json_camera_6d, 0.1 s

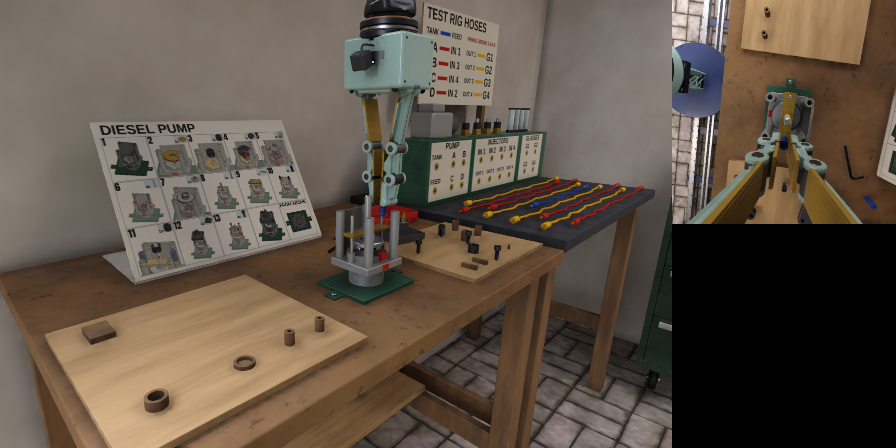R 80 -56 719, -1 97 26, -69 -19 70, 12. Camera 283, 1 -97 -26
{"arm": {"position": [0.080, -0.056, 0.719], "rotation": [-0.721, 0.175, -0.671, -0.693, -0.189, 0.695], "gripper": 0.012}}

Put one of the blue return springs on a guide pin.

{"arm": {"position": [0.080, -0.051, 0.720], "rotation": [-0.721, 0.176, -0.671, -0.693, -0.198, 0.693], "gripper": 0.007}}
